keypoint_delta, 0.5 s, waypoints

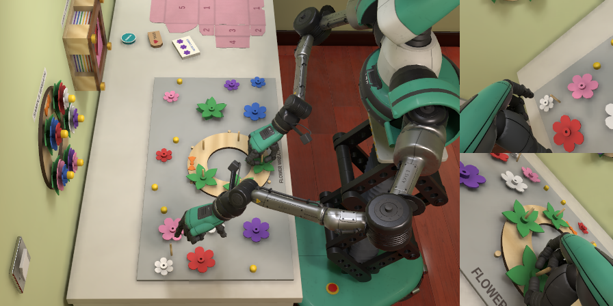R 129 1469 1180, -3 100 -4, -93 -5 -37, 6, tips 18 30 106, 18 59 108, 7 43 72, -10 41 64, -22 39 58. L -44 1345 847, 0 100 -1, 100 0 2, 72, tips 15 12 123, 15 -105 124, 6 -44 75, -10 -40 66, -21 -39 60. Base. Camera 1491, 2 77 64, 100 -2 0

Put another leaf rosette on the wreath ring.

R501495500495501500506501500t499503499i500498499m500500498r500500497l500501498 L500500500495501499504501499t500500500i500500500m500500500r500500500l500500501 B500500500
